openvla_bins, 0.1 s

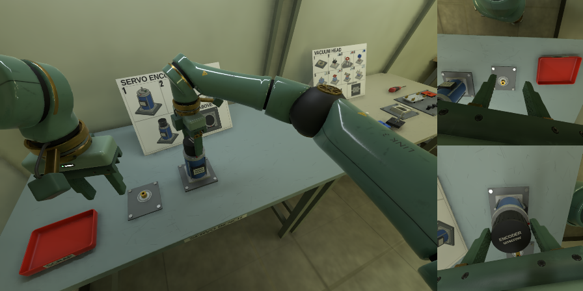R -80 -4 522, 1 74 67, 55 56 -63, 69. L -229 91 340, 0 72 69, -98 13 -14, 48. Base. Camera 1356, 0 -73 -69

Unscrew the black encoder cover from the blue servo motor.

128 128 128 127 159 156 160 128 128 128 128 128 128 111 128 128 128
